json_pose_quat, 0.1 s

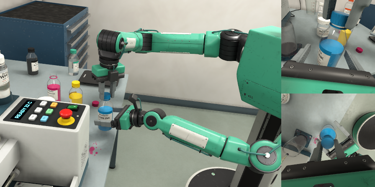R 612 -411 184, 0 0 -100, -99 13 0, 33. L 616 -415 93, 44 -86 -25, -89 -46 1, 96. Camera 1129 266 650, -64 -62 -46, -73 67 11
{"right": {"position": [0.612, -0.411, 0.184], "rotation": [0.002, 0.660, -0.752, 0.001], "gripper": 0.033}, "left": {"position": [0.616, -0.415, 0.093], "rotation": [0.321, 0.679, -0.407, 0.520], "gripper": 0.096}}

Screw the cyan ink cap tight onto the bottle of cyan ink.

{"right": {"position": [0.619, -0.431, 0.185], "rotation": [0.002, 0.653, -0.757, 0.000], "gripper": 0.000}}
